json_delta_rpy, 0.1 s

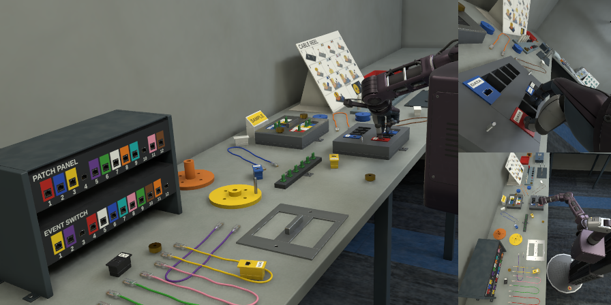R 499 -546 57, 4 -17 -98, 17 -97 18, 30, tips 12 21 103, 20 63 105, 6 63 105, -8 34 55, -18 33 50. Base. Camera -206 834 529, 66 -68 -32, -73 -68 -8

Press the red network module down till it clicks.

{"arm": {"position": {"x": 0.2, "y": -0.2, "z": 7.7}, "rotation": {"roll": 0.5, "pitch": 0.3, "yaw": 0.3}, "grip": 0.65, "thumb": {"thumb_x": 1.0, "thumb_y": -2.0, "thumb_z": 0.1}}}
